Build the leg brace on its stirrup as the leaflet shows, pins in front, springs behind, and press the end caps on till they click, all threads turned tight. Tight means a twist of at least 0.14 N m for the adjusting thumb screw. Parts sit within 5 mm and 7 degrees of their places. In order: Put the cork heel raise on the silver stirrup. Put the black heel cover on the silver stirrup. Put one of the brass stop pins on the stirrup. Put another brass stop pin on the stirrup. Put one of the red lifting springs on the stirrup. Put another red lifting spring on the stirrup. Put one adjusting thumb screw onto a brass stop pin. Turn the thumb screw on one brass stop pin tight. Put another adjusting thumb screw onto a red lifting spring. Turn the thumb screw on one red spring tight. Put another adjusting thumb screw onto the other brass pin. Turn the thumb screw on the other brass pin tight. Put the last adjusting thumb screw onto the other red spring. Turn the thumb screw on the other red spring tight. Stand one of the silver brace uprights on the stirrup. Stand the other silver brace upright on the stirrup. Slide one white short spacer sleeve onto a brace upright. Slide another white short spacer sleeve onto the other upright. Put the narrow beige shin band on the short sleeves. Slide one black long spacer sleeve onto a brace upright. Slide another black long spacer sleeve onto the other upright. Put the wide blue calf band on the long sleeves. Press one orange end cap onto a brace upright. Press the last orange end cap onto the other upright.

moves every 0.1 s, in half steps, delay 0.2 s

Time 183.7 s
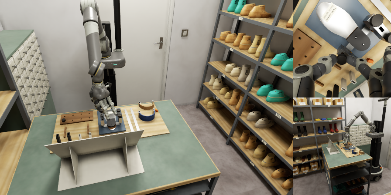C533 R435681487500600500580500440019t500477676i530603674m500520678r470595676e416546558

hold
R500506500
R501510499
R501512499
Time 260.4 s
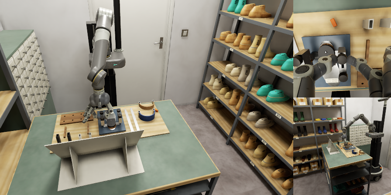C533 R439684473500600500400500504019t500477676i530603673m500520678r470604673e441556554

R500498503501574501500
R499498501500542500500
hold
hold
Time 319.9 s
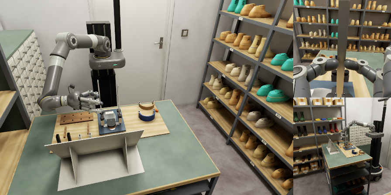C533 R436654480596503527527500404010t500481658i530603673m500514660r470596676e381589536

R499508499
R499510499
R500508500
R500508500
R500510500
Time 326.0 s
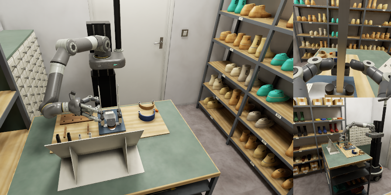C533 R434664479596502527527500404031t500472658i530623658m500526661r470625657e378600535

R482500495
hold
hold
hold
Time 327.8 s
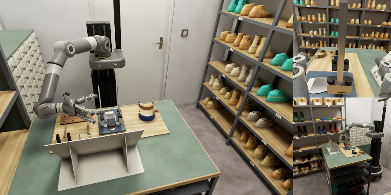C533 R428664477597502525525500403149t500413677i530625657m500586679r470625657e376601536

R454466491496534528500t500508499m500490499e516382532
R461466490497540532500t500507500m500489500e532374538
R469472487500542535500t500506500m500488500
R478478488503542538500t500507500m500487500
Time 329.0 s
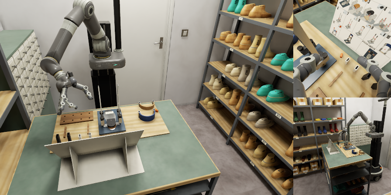C533 R413654467558568455438501422078t500441676i530625657m500542678r470625657e411543562

R515506484523544522500t500510500m500495500
R515510484525544521500t500512500m500495500e582502512
R513510482525542518500t500512500m500496500e586514502
R516512482524542514500t500512500e588526492
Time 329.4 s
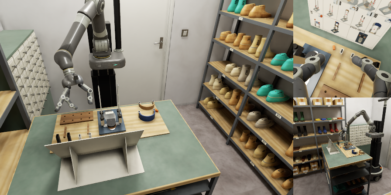C533 R414655463530583453414502448058t500452676i530625657m500533678r470625657e427540568

R515514484525544512500t500512500
R516514482526546511500t500502499m500497499
R518518481528552507500t500505499i500496503m500490498r500498502
R516524482528556504500t500502500i500500499m500499500r500500499
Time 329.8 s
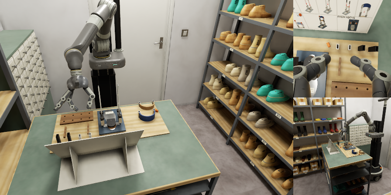C533 R416657460509593463402501481042t500464676i530625657m500529678r470625657e445547565

R515526484528558501500t500507499i500498502m500493499r500499501
R513528482526560498500t500503500i500503498m500505501r500501499
R512530483523564495500t500503500r500504496
R512534483520566492500r500503497
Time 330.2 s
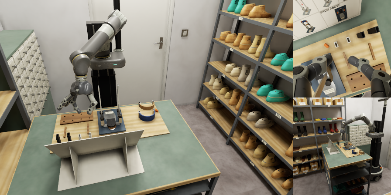C533 R419662457496598482404501526032t500468675i530624658m500523677r470622660e458565556

R512538483516568491500r500503497
R512544486513568491500r500504496
R512552486509568492500r500504496
R510560488505564493500e502566476
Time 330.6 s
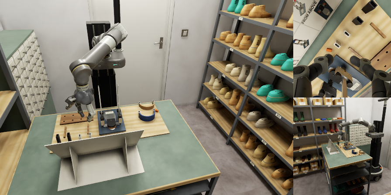C533 R422671453497600498430500572036t500469676i530625657m500528678r470622659e457581546

R510572490500556494500
R510576493499544499500r500503497
R504560496499528501500
R501538499499514501500r500503497
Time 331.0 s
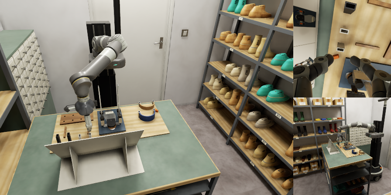C533 R424686451500600501467499594036t500469676i530625657m500528678r470622660e458595541

R499518501499506499500
hold
hold
Rr500503497
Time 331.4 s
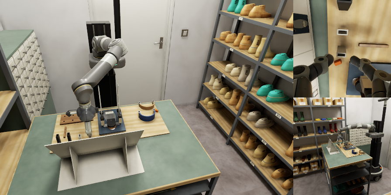C533 R424692451500600500474500597036t500469676i530625657m500528678r470621660e459598540

hold
Re490482498
Rr500503497e479464498
Re470458497
Re469460499
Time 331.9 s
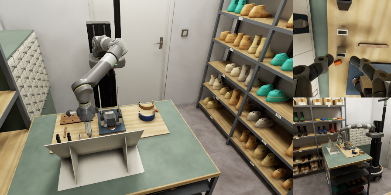C533 R424691451500600500474500596036t500469676i530625657m500528678r470620661e456594540

Rr500503497e468462497
Re468466497
Rr500503497e466470496
Rr500503497e465472497
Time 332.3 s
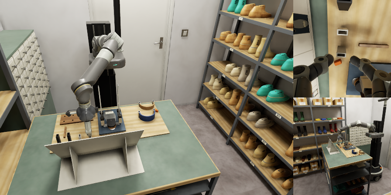C533 R424691451500600500473500596036t500469676i530625657m500528678r470618662e449586539

Rr500503497e462474497
R500500500e462476497
Rr500505496e462478497
Rr500506495e462480497
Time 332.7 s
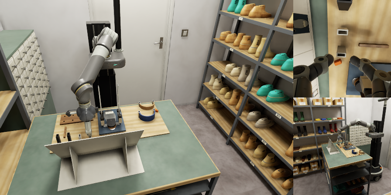C533 R424692451500600500473500596036t500469676i530625657m500528678r470616665e441580539

Re462484497
Rr500505496e462486497
Rr500505496e460488498
Rr500505496e460490498
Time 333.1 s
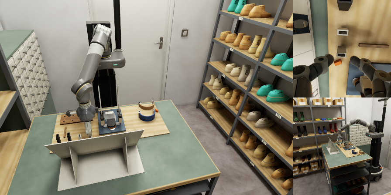C533 R424692451500600500473500596036t500469676i530625657m500528678r470618663e433576538

Rr500504496e460492498
Re459492497
Rr500502498e469494499
hold
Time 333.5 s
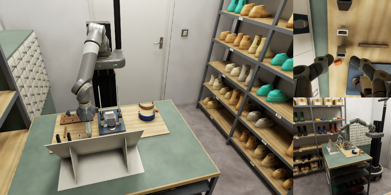C533 R424692451500600500473500596036t500469676i530625657m500528678r470623658e424574537

hold
hold
R500508500
R500516497
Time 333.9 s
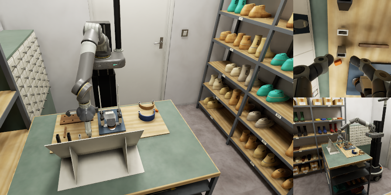C533 R424692451500600500473500596036t500469676i530625657m500528678r470625657e422574537

R500524497
R500528500
R499526501499500501500
R500520500
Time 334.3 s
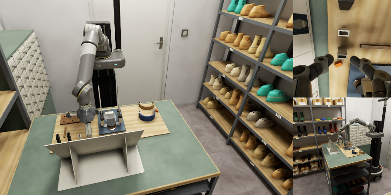C533 R424695451500600500473500596036t500469676i530625657m500528678r470625657e423577536

hold
R500504500
hold
Rt500503500m500497500
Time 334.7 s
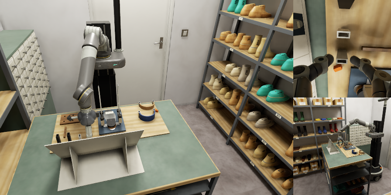C533 R424699451500600500473500596036t500469676i530625657m500528678r470625657e423579535

Rt500504500m500496500
Rt500504500m500496500
Rt500504500m500496500
Rt500504500m500496500
Rt500504500m500496500
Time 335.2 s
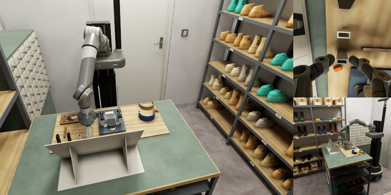C533 R424699451500600500473500596029t500472675i530625657m500525678r470625657e423579535

Rt500504500m500496500
Rt500504500m500499500
Rt500502499i500499501m500496498r500499501
Rt500505498i500496504m500490496r500493506
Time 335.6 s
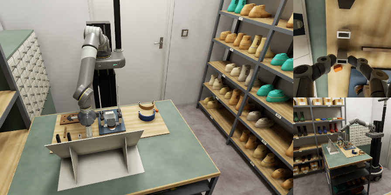C533 R424699451500600500473500596023t500476676i530625657m500522678r470625657e423579535

Rt500508497i500491507m500485494
Ri500491508m500486495r500493506
Ri500492506r500492506
Ri500492506m500487496r500492506
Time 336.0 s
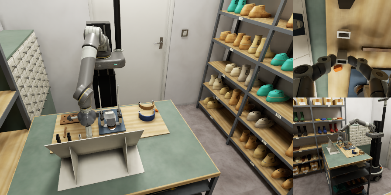C533 R424699451500600500473500596020t500477675i530619662m500520677r470619661e423579535

Ri500492505r500492506
R500498500i500492505r500492505
R500486500i500492505r500492505
R500472500i500492505r500493504
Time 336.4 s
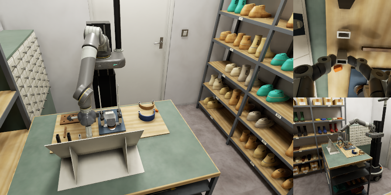C533 R424699451500600500473500596020t500477675i530609669m500520677r470611668e423579535

R501456501500498500500i500492504r500493504
R505442506500492500500
R516422515501478501500r500495502e495450527
R526402525503462500500i500496502e493438537
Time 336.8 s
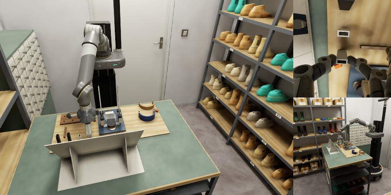C533 R424692451500600499472500596020t500476675i530600674m500520677r470602673e423573538

R533396532501440499500r500497501
R538400535500420500500r500496502
R537412534501410501500
R534422531503404500500
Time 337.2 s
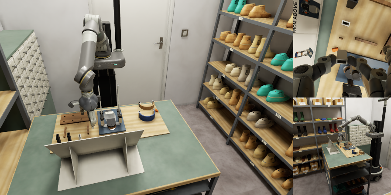C533 R430671457500600499439501580020t500476675i530596676m500520677r470598675e422558548

R531432528503400500500
R527438527503400500500
R526442525503402500500e479476522
R527444524503402500500e479478522
